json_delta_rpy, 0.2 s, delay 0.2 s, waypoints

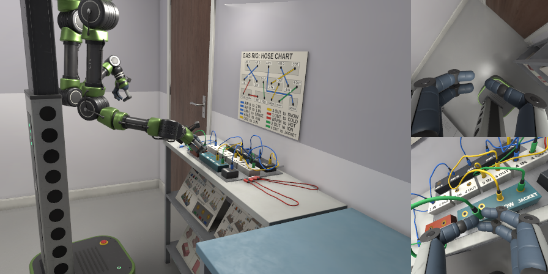R 479 -402 931, 79 -12 -60, -35 -89 -28, 0, tips 0 -9 130, 12 12 132, -12 3 129. L 358 340 1058, 11 33 -94, 48 -84 -24, 16, tips 0 17 130, 12 -16 131, -12 -16 130. Base. Camera -301 -1566 1334, 54 80 -24, 83 -55 3

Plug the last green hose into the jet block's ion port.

{"right": {"position": {"x": 23.6, "y": -5.9, "z": -10.6}, "thumb": {"thumb_x": 0.0, "thumb_y": 2.9, "thumb_z": -0.7}, "index": {"index_x": 0.0, "index_y": -9.5, "index_z": -6.0}, "middle": {"middle_x": 0.0, "middle_y": 0.8, "middle_z": 0.6}}, "left": {"position": {"x": -0.2, "y": 0.1, "z": 0.0}, "rotation": {"roll": -0.4, "pitch": -0.1, "yaw": -0.1}, "thumb": {"thumb_x": 0.0, "thumb_y": 0.5, "thumb_z": 0.2}, "index": {"index_x": 0.0, "index_y": 0.5, "index_z": 0.4}, "middle": {"middle_x": 0.0, "middle_y": 0.7, "middle_z": 0.4}}, "base": {"forward": -0.2, "left": 0.2, "turn_left": 0.0}}
